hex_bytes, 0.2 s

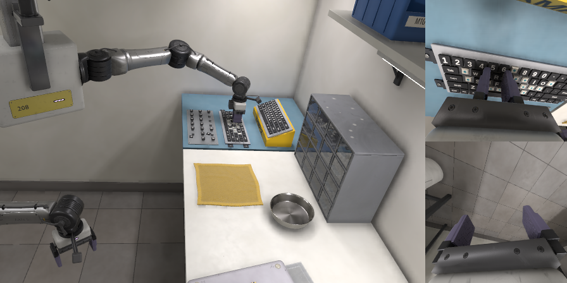R -340 896 673, 0 100 0, -79 0 -61, 94. L 194 814 1439, 0 100 0, 9 0 -100, 24. Camera 1591, 5 55 83, 100 -9 0

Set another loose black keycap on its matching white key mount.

8007FF8008008008000008087C27BF85F7F9800BE6
